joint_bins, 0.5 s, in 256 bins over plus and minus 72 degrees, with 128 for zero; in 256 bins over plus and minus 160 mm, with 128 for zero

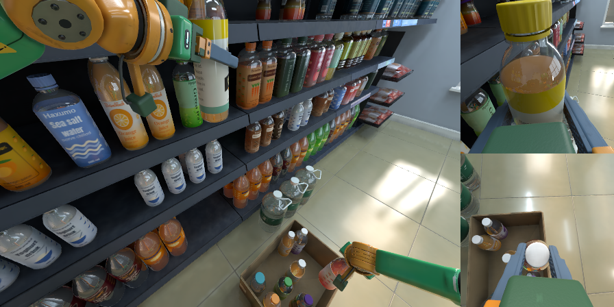R joints 74 58 -123 92 -141 54 -59, 376 -370 509, 29 -39 -87, -80 -60 1, 32. L joints 148 40 -103 94 -88 53 -137, 486 76 1068, 88 -35 -33, -37 -93 -1, 61. Torso joints 550. Camera 140 8 1129, 77 9 -64, 11 -99 0

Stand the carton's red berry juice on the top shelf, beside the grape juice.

127 128 129 127 128 128 128 59 128 128 128 128 128 128 128 156 165
